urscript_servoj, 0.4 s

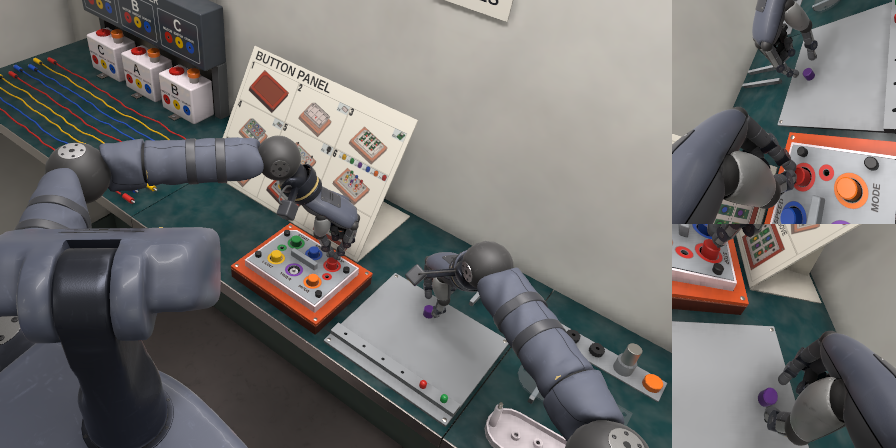R joints 83 39 -83 90 79 -55 10, 619 -112 894, 0 1 -100, 75 67 0, 16, tips 15 25 124, 15 68 126, 6 43 74, -10 40 66, -21 39 60. L joints 92 37 -91 89 97 -54 -9, 596 82 929, -1 0 -100, -52 85 0, 0, tips 13 -41 123, 18 -52 126, 6 -43 68, -10 -41 61, -21 -40 55. Torso joints 611. Camera -136 -293 1724, 67 34 -66, 51 -86 6
servoj([1.4471, 0.6825, -1.4553, 1.5630, 1.3732, -0.9657, 0.1761]) # right
rq_move(214) # right
set_thumb([0.015, 0.025, 0.124]) # right
set_index([0.015, 0.068, 0.126]) # right
set_middle([0.006, 0.043, 0.074]) # right
set_ring([-0.010, 0.040, 0.066]) # right
set_little([-0.021, 0.039, 0.060]) # right
servoj([1.6099, 0.6494, -1.5852, 1.5454, 1.6948, -0.9449, -0.1511]) # left
rq_move(255) # left
set_thumb([0.013, -0.041, 0.123]) # left
set_index([0.018, -0.052, 0.126]) # left
set_middle([0.006, -0.043, 0.068]) # left
set_ring([-0.010, -0.041, 0.061]) # left
set_little([-0.021, -0.040, 0.055]) # left
set_torso([0.611])

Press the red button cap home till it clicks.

servoj([1.4442, 0.6778, -1.4569, 1.5586, 1.3690, -0.9637, 0.1776]) # right
rq_move(215) # right
set_index([0.015, 0.068, 0.125]) # right
set_little([-0.021, 0.039, 0.059]) # right
servoj([1.6008, 0.6550, -1.5854, 1.5499, 1.6909, -0.9369, -0.1553]) # left
set_thumb([0.014, -0.044, 0.122]) # left
set_index([0.018, -0.049, 0.125]) # left
set_ring([-0.010, -0.042, 0.061]) # left
